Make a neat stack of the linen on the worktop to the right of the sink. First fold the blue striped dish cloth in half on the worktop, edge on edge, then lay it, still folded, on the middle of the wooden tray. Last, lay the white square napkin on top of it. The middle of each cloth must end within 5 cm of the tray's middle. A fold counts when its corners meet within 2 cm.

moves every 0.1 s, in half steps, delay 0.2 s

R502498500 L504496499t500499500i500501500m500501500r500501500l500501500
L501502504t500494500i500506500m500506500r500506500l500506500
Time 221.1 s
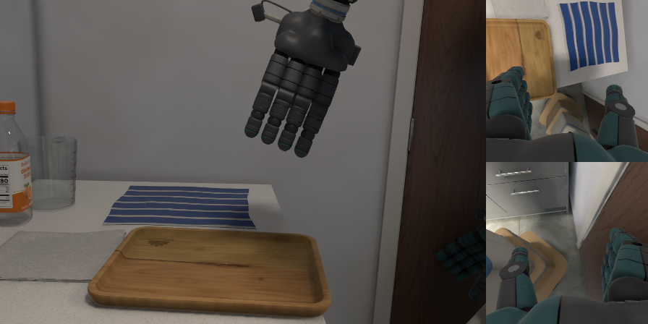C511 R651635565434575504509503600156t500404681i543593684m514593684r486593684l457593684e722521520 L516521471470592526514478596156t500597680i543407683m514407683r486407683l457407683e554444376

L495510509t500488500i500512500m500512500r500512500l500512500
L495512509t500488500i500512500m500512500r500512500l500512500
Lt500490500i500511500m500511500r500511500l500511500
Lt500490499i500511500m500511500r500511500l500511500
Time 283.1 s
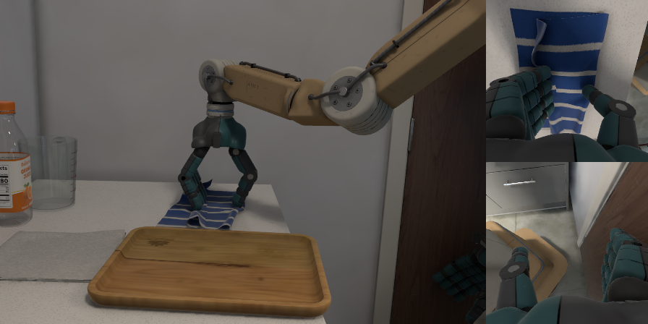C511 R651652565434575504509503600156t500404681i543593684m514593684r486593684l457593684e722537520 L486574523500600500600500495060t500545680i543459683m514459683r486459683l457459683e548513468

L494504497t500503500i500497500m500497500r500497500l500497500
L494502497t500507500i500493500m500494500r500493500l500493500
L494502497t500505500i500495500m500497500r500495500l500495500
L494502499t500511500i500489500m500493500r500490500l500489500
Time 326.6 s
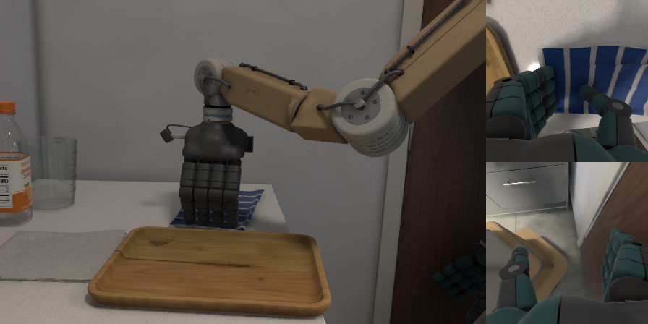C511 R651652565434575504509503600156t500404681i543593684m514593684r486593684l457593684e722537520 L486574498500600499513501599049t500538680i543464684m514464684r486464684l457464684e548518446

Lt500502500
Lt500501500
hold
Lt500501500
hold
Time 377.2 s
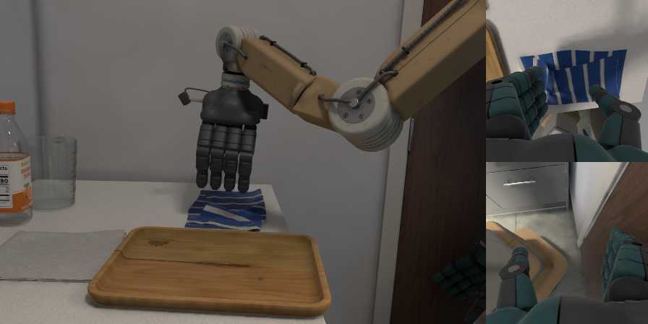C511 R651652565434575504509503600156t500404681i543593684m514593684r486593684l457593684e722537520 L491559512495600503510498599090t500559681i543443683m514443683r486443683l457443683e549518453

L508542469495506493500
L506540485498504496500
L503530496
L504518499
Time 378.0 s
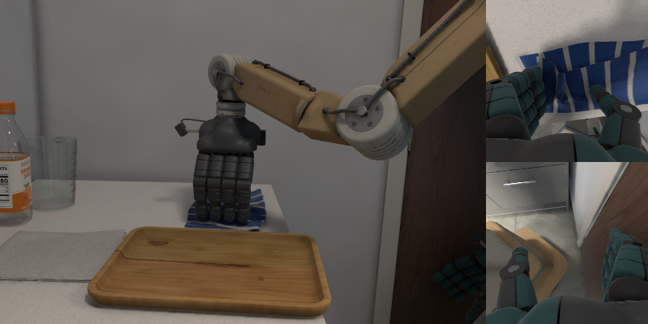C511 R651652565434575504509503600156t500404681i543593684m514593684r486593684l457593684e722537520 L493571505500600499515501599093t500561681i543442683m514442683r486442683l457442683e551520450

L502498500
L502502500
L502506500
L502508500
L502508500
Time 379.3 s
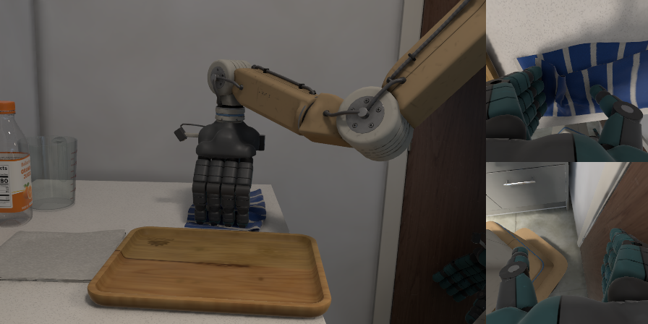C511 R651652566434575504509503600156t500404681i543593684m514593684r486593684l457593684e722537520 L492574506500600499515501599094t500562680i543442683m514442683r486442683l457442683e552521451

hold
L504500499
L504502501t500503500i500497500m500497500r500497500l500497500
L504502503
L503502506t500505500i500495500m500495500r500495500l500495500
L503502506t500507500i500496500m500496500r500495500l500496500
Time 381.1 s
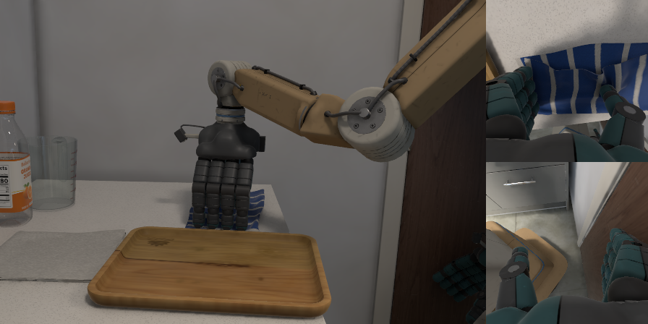C511 R651652565434575504509503600156t500404681i543593684m514593684r486593684l457593684e722537520 L492574504500600499515501599138t500585680i543421683m514421683r486421683l457421683e552521450

L503500492m500498500r500499500l500493499
L501498496t500496502m500503501r500503501l500501501
Lt500489503i500506501m500506501r500506501l500505501
Lt500482505i500508502m500508502r500508502l500508502
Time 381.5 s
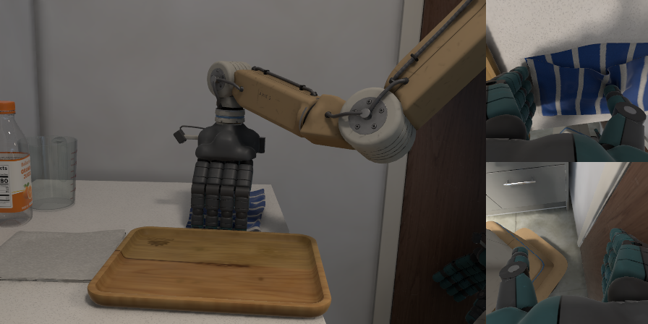C511 R651652565434575504509503600156t500404681i543593684m514593684r486593684l457593684e722537520 L492575503500600499515501599150t500591679i543415683m514415683r486415683l457415683e552521448

Lt500478505i500509502m500509502r500509502l500509502
Lt500483503i500506501m500506501r500506501l500506501
Lt500491501i500502500m500502500r500502500l500502500
L503488496t500498500
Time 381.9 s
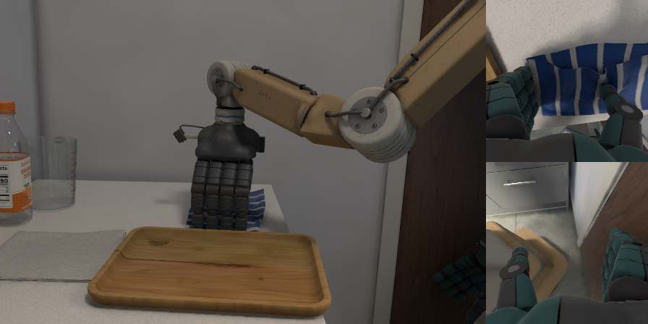C511 R651652565434575504509503600156t500404681i543593684m514593684r486593684l457593684e722537520 L492574503500600500515500599128t500578683i543424685m514424685r486424685l457424685e552521448

L503468496t500501499
L500452500498500502500t500503499
L498448502500498502500t500506498i500498499m500498499r500498499l500498499
L498458502501496504500
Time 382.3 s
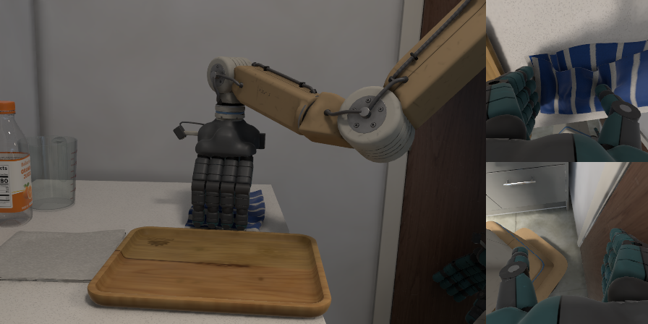C511 R651652565434575504509503600156t500404681i543593684m514593684r486593684l457593684e722537520 L492570503500600500515500599123t500574683i543425685m514425685r486425685l457425685e551520447

L498470502501496504500t500499500i500500499m500500499r500500499l500500499
L498478502502498504500t500500499i500502500m500502500r500502500l500502500
L496480502502498504500t500499500i500501500m500501500r500501500l500501500
L496482501502496504500t500490501i500504501m500504501r500504501l500504501
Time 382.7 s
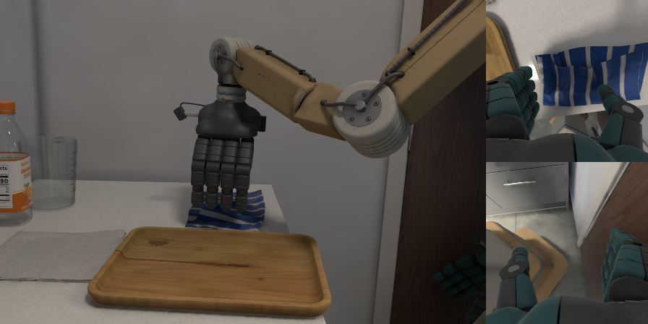C511 R651652565434575504509503600156t500404681i543593684m514593684r486593684l457593684e722537520 L491562503497600500512500599127t500577681i543424684m514424684r486424684l457424684e549518447

L496484502502496504500t500500499i500503500m500503500r500503500l500503500
L496484502502496504500t500498499i500504500m500504500r500504500l500504500
L496482502502498504500t500499498i500503499m500503499r500503499l500503499
L498486500502498502500t500498499i500503499m500503499r500503499l500503499
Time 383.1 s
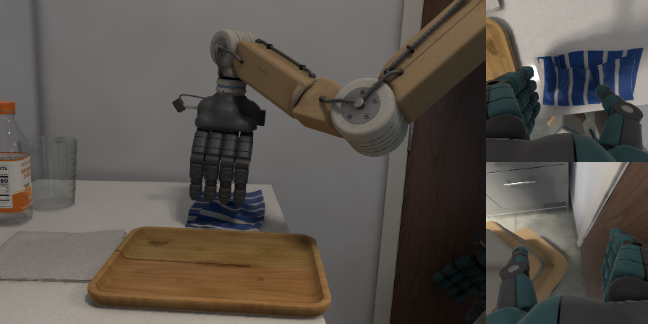C511 R651652565434575504509503600156t500404681i543593684m514593684r486593684l457593684e722537520 L489559504494600502510498600120t500573681i543427684m514427684r486427684l457427684e548517446

L500490500502498502500t500496500i500504500m500504500r500504500l500504500
Lt500496500i500502500m500502500r500502500l500502500
Lt500490501i500504501m500504501r500504501l500504501
L504496499t500499500i500502500m500502500r500502500l500502500
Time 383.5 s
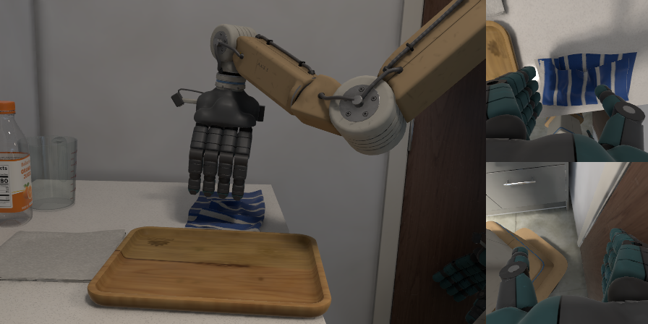C511 R651652565434575504509503600156t500404681i543593684m514593684r486593684l457593684e722537520 L488557504492600504508497600114t500571680i543431683m514431683r486431683l457431683e547517445

Lt500495500i500503500m500503500r500503500l500503500
Lt500504500i500500499m500500499r500500499l500500499
L498500502500504500500i500499500m500499500r500499500l500499500
L493504507498510498500t500503500i500499500m500499500r500499500l500499500
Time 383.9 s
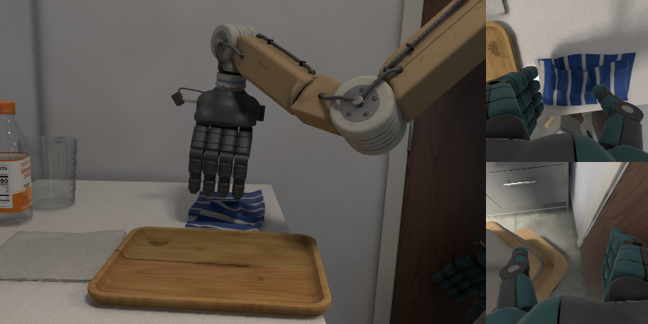C511 R651652565434575504509503600156t500404681i543593684m514593684r486593684l457593684e722537520 L489557504492600504508497600107t500567681i543434684m514434684r486434684l457434684e547517445

L484510514496518497500t500504499i500497500m500497500r500497500l500497500
L476516519495524495500t500502499i500499500m500499500r500499500l500499500
L475522521495526495500t500505500i500496500m500496500r500496500l500496500
L474524519495526495500t500504500
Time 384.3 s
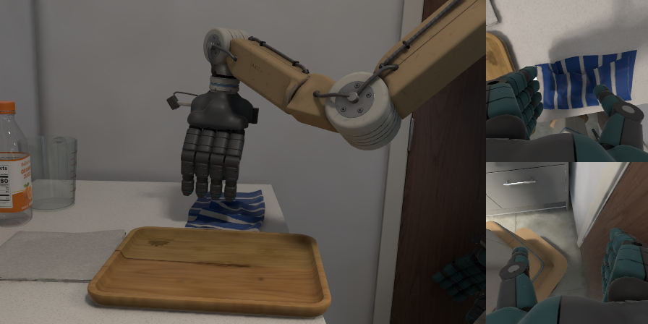C511 R651652565434575504509503600156t500404681i543593684m514593684r486593684l457593684e722537520 L485560507496600502521499598113t500571680i543432684m514432684r486432684l457432684e545514451

L482528514496518497500
L493532507498510498500
L500528502
L502518498
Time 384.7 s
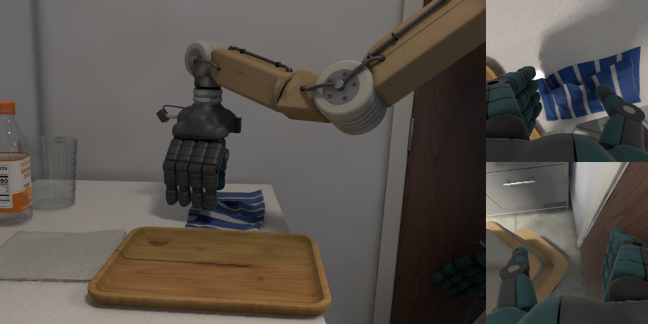C511 R651652565434575504509503600156t500404681i543593684m514593684r486593684l457593684e722537520 L480568510501600499535501594119t500574681i543429684m514429684r486429684l457429684e543511459

L502508500
L504502499
hold
hold
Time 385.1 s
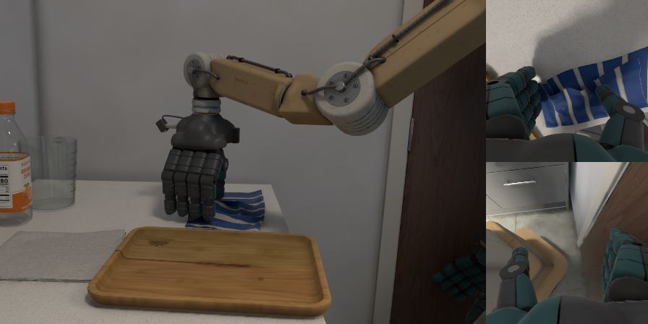C511 R651652565434575504509503600156t500404681i543593684m514593684r486593684l457593684e722537520 L480571510500600499535501594119t500574681i543429684m514429684r486429684l457429684e544512459

hold
L502498500
L502504500
L502506500
L504506499
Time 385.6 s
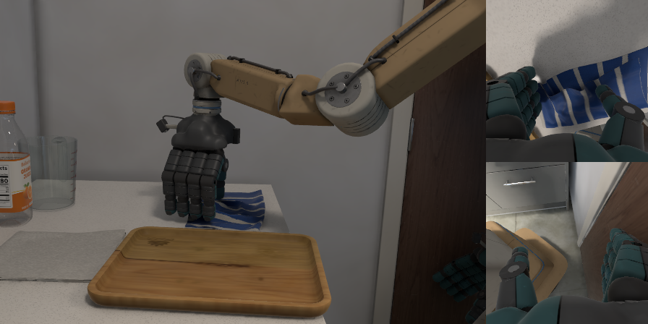C511 R651652565434575504509503600156t500404681i543593684m514593684r486593684l457593684e722537520 L480572510500600499535501594119t500574681i543429684m514429684r486429684l457429684e544512459

L504508499
L504508499
L502506500
L504496499
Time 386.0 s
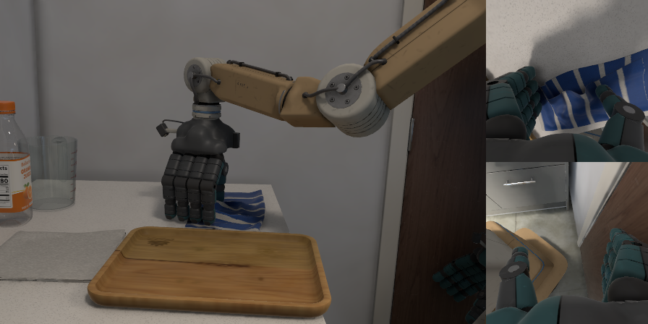C511 R651652565434575504509503600156t500404681i543593684m514593684r486593684l457593684e722537520 L480574510500600499535501594119t500574681i543429684m514429684r486429684l457429684e545513459

hold
hold
hold
hold
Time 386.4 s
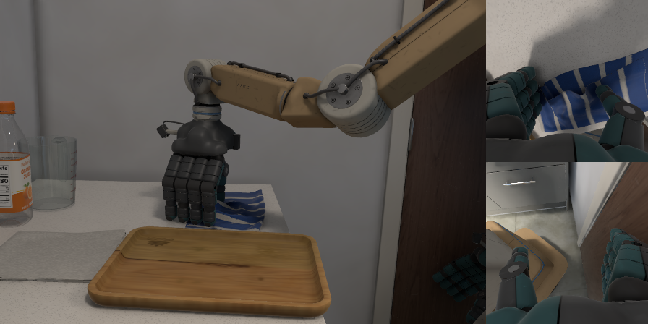C511 R651652565434575504509503600156t500404681i543593684m514593684r486593684l457593684e722537520 L480574510500600499535500594119t500574680i543429684m514429684r486429684l457429684e545513459

Lt500501500
hold
L500498500
L500500500t500502500i500498500m500498500r500498500l500498500
L502500498t500504500i500497500m500497500r500497500l500497500
L503500494500496502500i500498500m500498500
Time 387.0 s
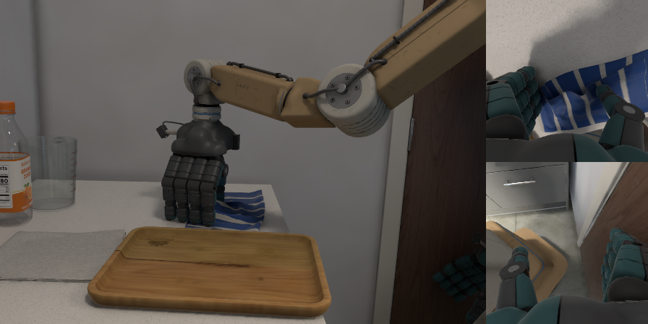C511 R651652565434575504509503600156t500404681i543593684m514593684r486593684l457593684e722537520 L480574510500600499535500594120t500575680i543429684m514429684r486429684l457429684e544512460

L505500491t500507500i500496500m500496500r500494500l500494500
L505502491500496500500t500505500i500498500m500498500r500496500l500496500
L505502493500494500500t500508500i500495500m500495500r500492500l500492500
L505502493500494500500t500505500i500497500m500497500
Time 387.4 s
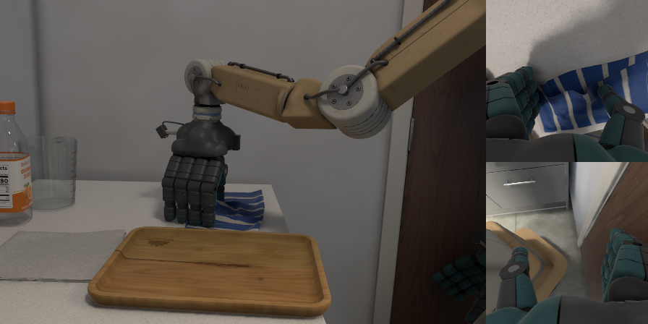C511 R651652565434575504509503600156t500404681i543593684m514593684r486593684l457593684e722537520 L480574509500600500533500595130t500580680i543424684m514424684r486424684l457424684e545513458

L505502493500496500500t500507499i500495500m500495500r500490499l500490499
L507502491500496500500t500506499r500492499l500492499
L507502491500494500500t500507499i500496500m500496500r500490499l500490499
L505502491500494500500t500506499
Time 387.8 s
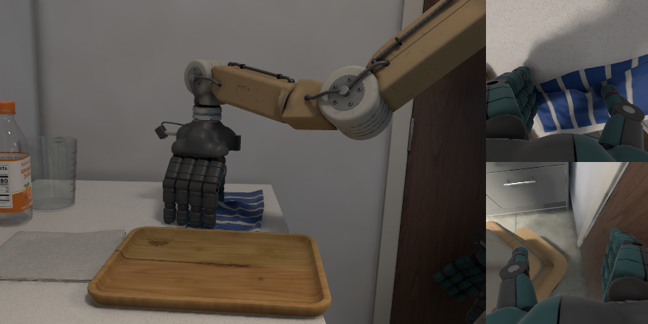C511 R651652565434575504509503600156t500404681i543593684m514593684r486593684l457593684e722537520 L480574508500600500529500596143t500586680i543418684m514418684r486418684l457418684e545514457

L505502493500496500500t500507499i500498500m500498500r500490499l500490499
L507502493500496500500i500499500m500499500
Lt500506499i500499500m500498500r500491498l500491498
L506502499t500504500i500500501r500492499l500492499
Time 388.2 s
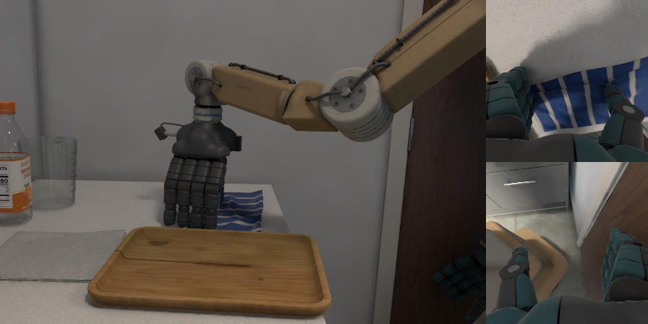C511 R651652565434575504509503600156t500404681i543593684m514593684r486593684l457593684e722537520 L481575507500600499526501597156t500593679i543411683m514411683r486411683l457411683e545514456

L506502503t500505500i500499501m500499501r500491499l500491499
L507502505
L507502505t500503499i500499500m500499500r500491498l500491498
L506502503t500501500r500493498l500493498
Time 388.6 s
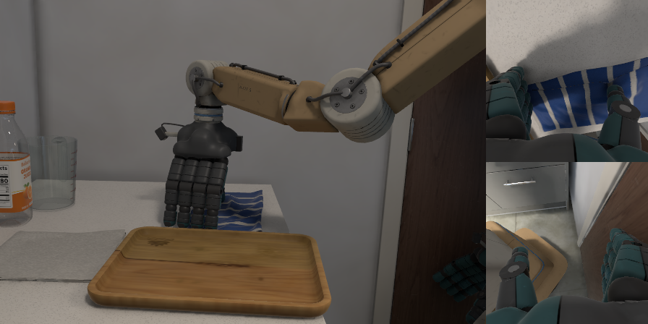C511 R651652565434575504509503600156t500404681i543593684m514593684r486593684l457593684e722537520 L481575507500600499525501597156t500599679i543406683m514406683r486406683l457406683e546514456

L504502501
Lt500500501i500503501m500503501r500496499l500496499
Lr500497499l500497499
Lt500498501
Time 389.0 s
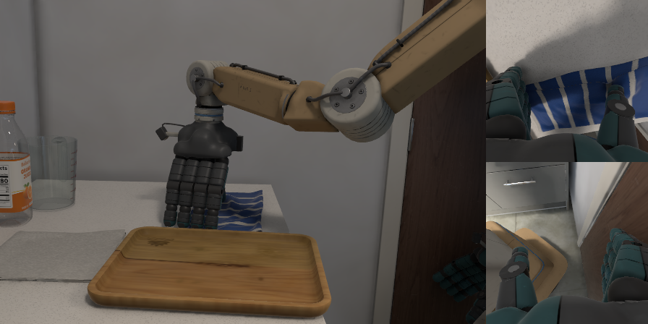C511 R651652565434575504509503600156t500404681i543593684m514593684r486593684l457593684e722537520 L481575508500600499525501597156t500599679i543403683m514403683r486403683l457403683e546514457

Lr500498500l500498500
Lt500498501r500499500l500499500
L504500499t500498501
L504484499r500501500l500501500
L506462499t500496502i500505501m500505501r500503501l500503501
L508450497500496502500t500496502i500504501m500504501r500503501l500503501
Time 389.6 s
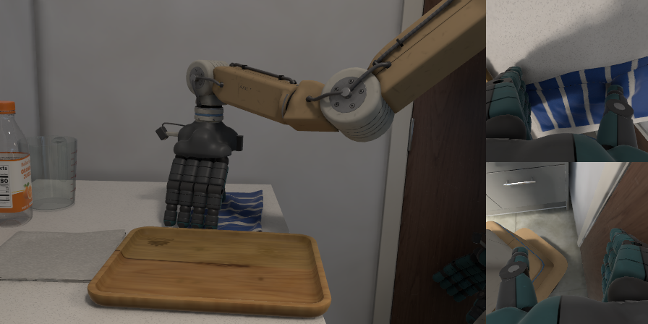C511 R651652565434575504509503600156t500404681i543593684m514593684r486593684l457593684e722537520 L481574508500600499525501597156t500598680i543404683m514404683r486404683l457404683e545514456

L512452496502494502500t500489505i500505502m500505502r500505502l500505502
L511464495502494502500t500496500i500504500m500504500r500504500l500504500
L511474495502494502500t500497499i500504500m500504500r500504500l500504500
L512480496502492502500
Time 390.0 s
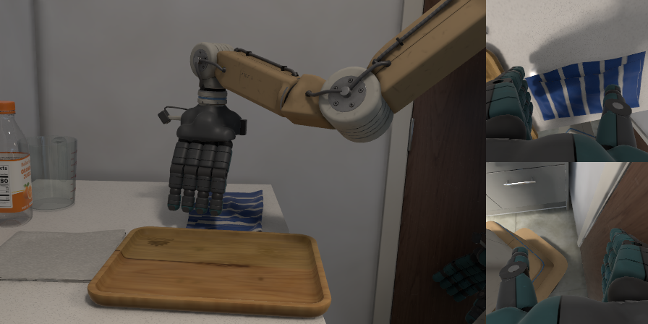C511 R651652565434575504509503600156t500404681i543593684m514593684r486593684l457593684e722537520 L483565507498600501522500598156t500591683i543410685m514410685r486410685l457410685e545514453

L512484496500492502500t500498498i500503499m500503499r500503499l500503499
L511486495501494504500i500503499m500503499r500503499l500503499
L511486495502494504500t500496499i500505499m500505499r500505499l500505499
L511484495502494502500i500504500m500504500r500504500l500504500
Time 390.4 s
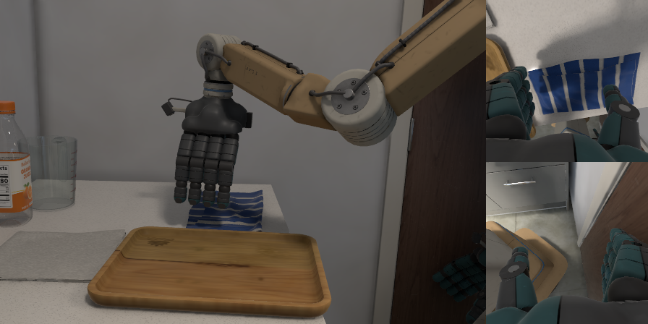C511 R651652565434575504509503600156t500404681i543593684m514593684r486593684l457593684e722537520 L485561506496600501516499599150t500589681i543414684m514414684r486414684l457414684e546515450

L511484495502494502500t500495499i500505500m500505500r500505500l500505500
L511486495502494502500t500494500i500505500m500505500r500505500l500505500
L513488494502492502500t500496500i500505500m500505500r500505500l500505500
L510488497502494502500t500495500i500505500m500505500r500505500l500505500
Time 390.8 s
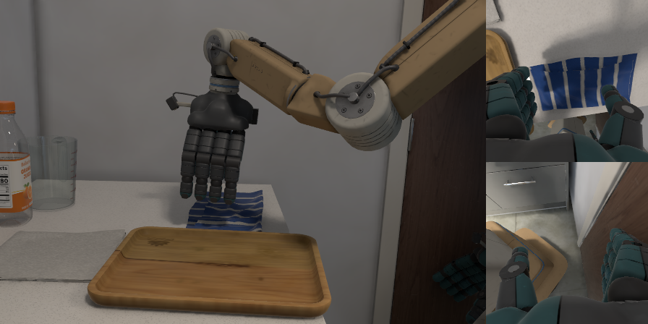C511 R651652565434575504509503600156t500404681i543593684m514593684r486593684l457593684e722537520 L486559505494600503511498599139t500584681i543420684m514420684r486420684l457420684e547516447

L508490499500496502500t500496500i500505500m500505500r500505500l500505500
Lt500496500
L504496499500500500500i500501500m500501500r500501500l500501500
Lt500491502i500504501m500504501r500504501l500504501
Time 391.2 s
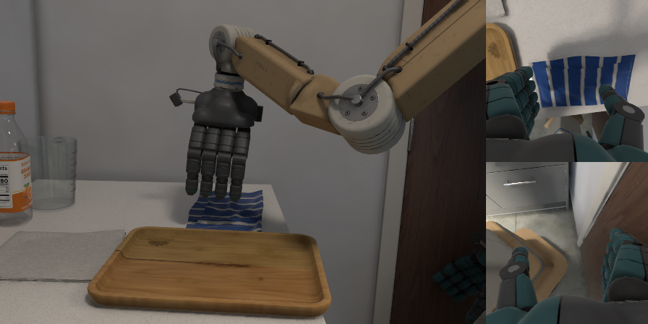C511 R651652565434575504509503600156t500404681i543593684m514593684r486593684l457593684e722537520 L488558505492600503508497600128t500579681i543425684m514425684r486425684l457425684e547517446

Lt500499500i500501500m500501500r500501500l500501500
Lt500496500i500502500m500502500r500502500l500502500
L504498498t500500499
L505502495t500496500i500502500m500502500r500502500l500502500
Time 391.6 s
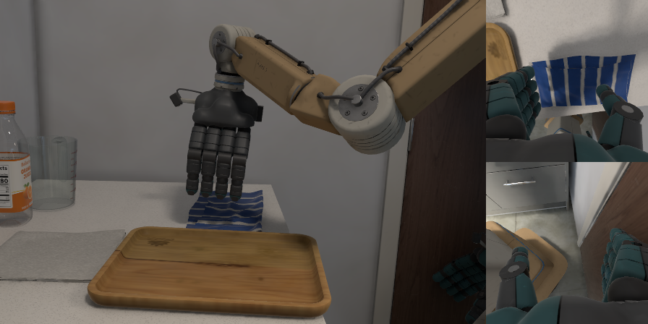C511 R651652565434575504509503600156t500404681i543593684m514593684r486593684l457593684e722537520 L488558504492600504508497600122t500575681i543427684m514427684r486427684l457427684e547517446

L507506493500498498500t500501499i500501500m500501500r500501500l500501500
L507508491498498498500t500500499
L507508489498498498500t500491500i500504500m500504500r500504500l500504500
L509510489t500497500i500503500m500503500r500503500l500503500
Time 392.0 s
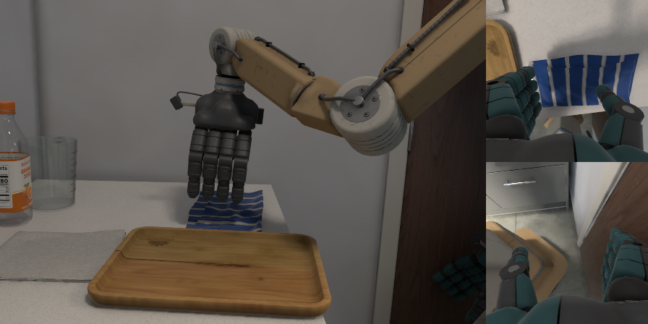C511 R651652565434575504509503600156t500404681i543593684m514593684r486593684l457593684e722537520 L488559503493600503507498600120t500574681i543428684m514428684r486428684l457428684e548517445

L509510489498500498500t500496500i500504500m500504500r500504500l500504500
L509510489498498498500t500496500i500504500m500504500r500504500l500504500
L509510491498498498500i500504500m500504500r500504500l500504500
L509510489498498498500t500496500i500506500m500506500r500506500l500506500
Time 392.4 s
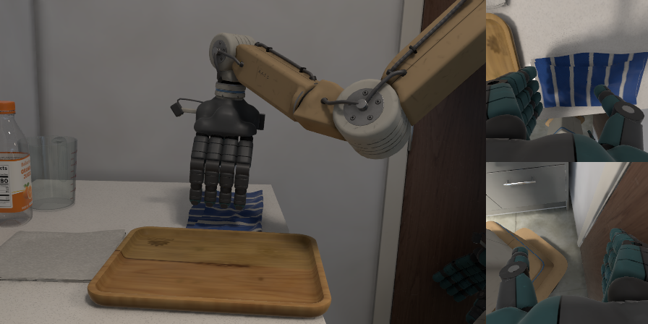C511 R651652565434575504509503600156t500404681i543593684m514593684r486593684l457593684e722537520 L490562500495600501506499600111t500569681i543432684m514432684r486432684l457432684e549518443

L509508489t500496500
L509510489500498498500t500494500i500506500m500506500r500506500l500506500
L509510489498498496500t500496500
L509510489t500495500i500506500m500506500r500506500l500506500
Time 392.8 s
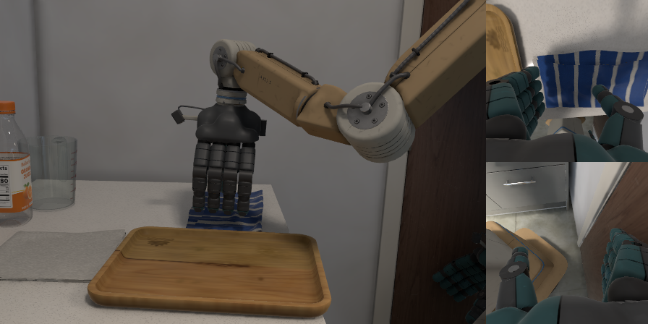C511 R651652565434575504509503600156t500404681i543593684m514593684r486593684l457593684e722537520 L491565498496600500504500600101t500565681i543438684m514438684r486438684l457438684e550519442

L509510491498500498500t500496500
L509510489498498498500t500494500i500506500m500506500r500506500l500506500
L509510489498498498500t500490500i500505500m500505500r500505500l500505500
L509508489498498498500t500490500i500505500m500505500r500505500l500505500
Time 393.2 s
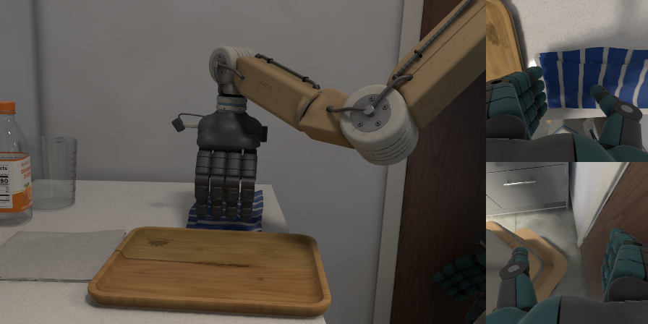C511 R651652565434575504509503600156t500404681i543593684m514593684r486593684l457593684e722537520 L492569496498600498503502600091t500561681i543444684m514444684r486444684l457444684e551520441

L507506491t500495500i500505500m500505500r500505500l500505500
L505504493500500498500t500495500i500505500m500505500r500505500l500505500
Lt500498500i500501500m500501500r500501500l500501500
Lt500490499i500503500m500503500r500503500l500503500
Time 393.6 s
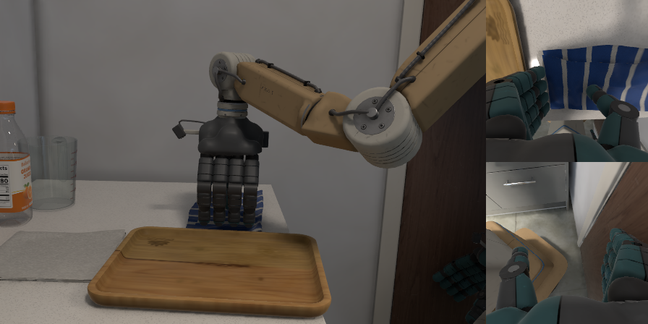C511 R651652565434575504509503600156t500404681i543593684m514593684r486593684l457593684e722537520 L493571494500600498503502600078t500554681i543450684m514450684r486450684l457450684e552521440

Lt500499500i500501500m500501500r500501500l500501500
Lt500492499i500504500m500504500r500504500l500504500
Lt500501500i500501500m500501500r500501500l500501500
L502500500i500501500m500501500r500501500l500501500
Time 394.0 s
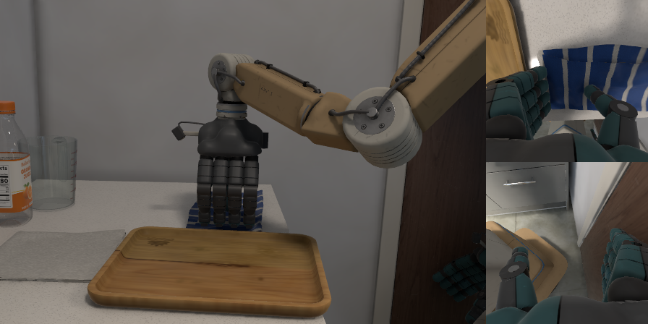C511 R651652565434575504509503600156t500404681i543593684m514593684r486593684l457593684e722537520 L493571493500600497503503600070t500548680i543452684m514452684r486452684l457452684e552521440

L502504500
L504506499t500502500
L504508499
L504508499
L504506501
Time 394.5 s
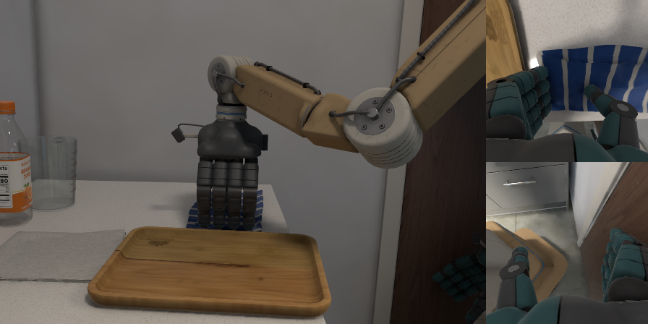C511 R651652565434575504509503600156t500404681i543593684m514593684r486593684l457593684e722537520 L493573493500600497503503600071t500549680i543453684m514453684r486453684l457453684e552521440

L502506502
L502496500
Lt500502501
hold
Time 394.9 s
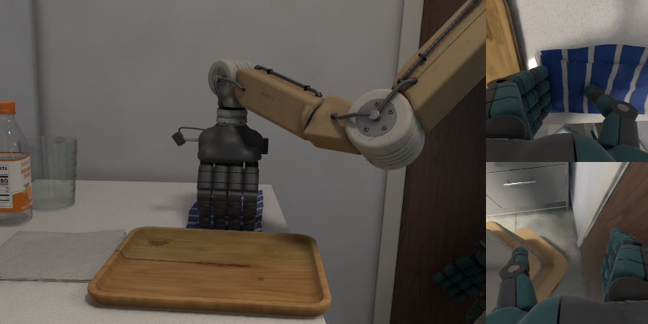C511 R651652565434575504509503600156t500404681i543593684m514593684r486593684l457593684e722537520 L493574494500600498503502600070t500549680i543453684m514453684r486453684l457453684e553521440

L504496499
Lt500501500
hold
L502498500
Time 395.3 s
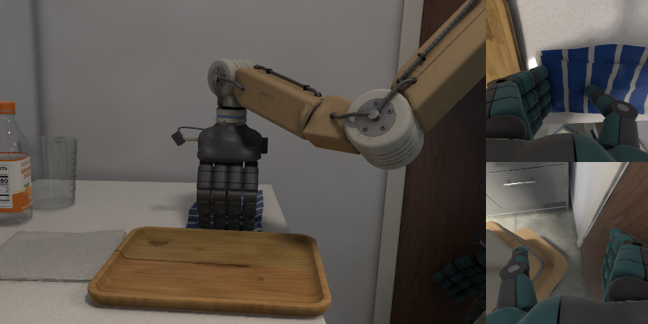C511 R651652565434575504509503600156t500404681i543593684m514593684r486593684l457593684e722537520 L493574494500600498503502600072t500550681i543453684m514453684r486453684l457453684e553521440

L502500500
L502502500
hold
L504504499t500501500
hold
Lt500498500i500501500m500501500r500501500l500501500
Lt500491499i500504499m500504499r500504499l500504499
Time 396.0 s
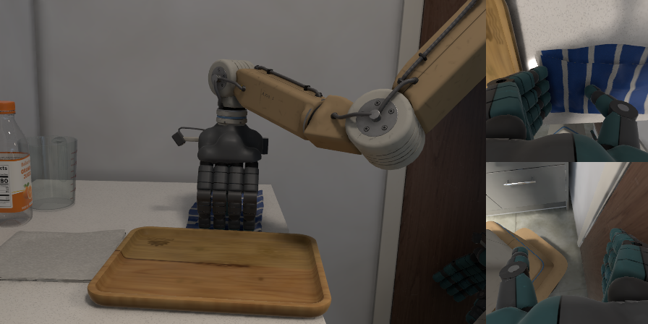C511 R651652565434575504509503600156t500404681i543593684m514593684r486593684l457593684e722537520 L493574494500600499503501600071t500550680i543453684m514453684r486453684l457453684e553521440

Lt500484498i500507499m500507499r500507499l500507499
L504504498496500501500t500477496i500510499m500510499r500510499l500510499
Lt500479496i500510499m500510499r500510499l500510499
Lt500483497i500510499m500510499r500510499l500510499
L502502498i500509499m500509499r500509499l500509499
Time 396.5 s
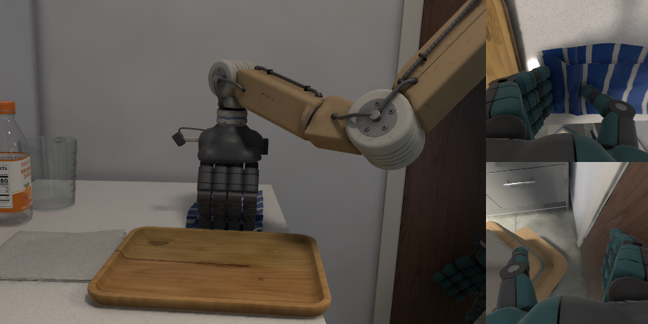C511 R651652566434575504509503600156t500404681i543593684m514593684r486593684l457593684e722537520 L493574494500600498503502600050t500536678i543460683m514460683r486460683l457460683e553522440

L502502500498500500500t500496501i500506500m500506500r500506500l500506500
Lt500501502
L504502499498500500500t500503503i500502501m500502501r500502501l500502501
L504504499t500504502
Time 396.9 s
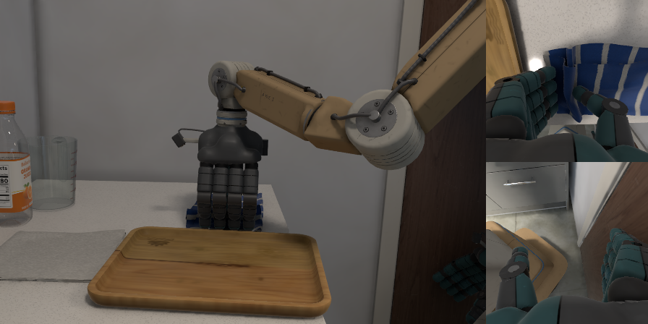C511 R651652565434575504509503600156t500404681i543593684m514593684r486593684l457593684e722537520 L493574494500600496503504600029t500524676i543470682m514470682r486470682l457470682e553522441

Lt500507503i500500501m500500501r500500501l500500501
Lt500506503i500498501m500498501r500498501l500498501
L502504500t500510504i500500501m500500501r500500501l500500501
Lt500506503i500499500m500499500r500499500l500499500
L504504499498500500500t500499501i500502500m500502500r500502500l500502500
